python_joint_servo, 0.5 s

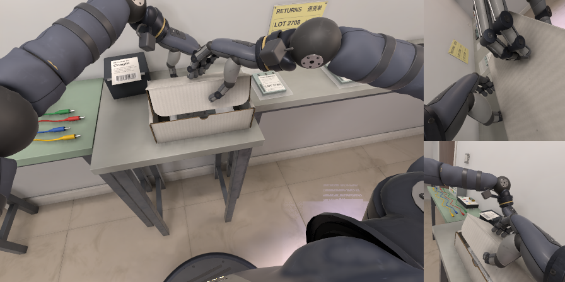R joints 68 78 -59 134 73 -38 46, 463 -161 137, 19 50 -84, 86 32 39, 52, tips 17 12 124, 21 79 126, 4 79 125, -12 80 122, -28 82 109. L joints 90 -8 -80 41 108 -69 -52, 599 -168 67, 9 -1 -100, 11 99 0, 50, tips 14 -14 124, 21 -79 125, 4 -79 125, -13 -80 122, -28 -81 109. Torso joints 523. Base. Head -24 53. Camera 117 -29 426, 55 -24 -80, -40 -92 0
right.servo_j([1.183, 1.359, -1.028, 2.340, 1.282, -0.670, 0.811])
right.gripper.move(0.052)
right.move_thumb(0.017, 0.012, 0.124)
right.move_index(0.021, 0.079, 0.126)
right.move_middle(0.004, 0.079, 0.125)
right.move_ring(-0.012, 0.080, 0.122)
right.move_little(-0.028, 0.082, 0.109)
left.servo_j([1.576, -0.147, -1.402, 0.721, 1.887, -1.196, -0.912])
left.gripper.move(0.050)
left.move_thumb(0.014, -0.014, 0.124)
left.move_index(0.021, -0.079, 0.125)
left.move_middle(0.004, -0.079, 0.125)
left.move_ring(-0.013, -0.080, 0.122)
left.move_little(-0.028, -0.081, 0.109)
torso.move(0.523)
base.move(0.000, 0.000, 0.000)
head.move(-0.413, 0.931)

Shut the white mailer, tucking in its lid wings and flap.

right.servo_j([1.174, 1.349, -1.034, 2.320, 1.274, -0.657, 0.795])
right.gripper.move(0.036)
right.move_thumb(0.010, 0.019, 0.124)
right.move_index(0.021, 0.079, 0.125)
right.move_middle(0.004, 0.080, 0.125)
left.servo_j([1.575, -0.150, -1.402, 0.714, 1.888, -1.198, -0.916])
left.move_thumb(0.015, -0.014, 0.125)
left.move_index(0.021, -0.080, 0.126)
left.move_little(-0.028, -0.082, 0.109)
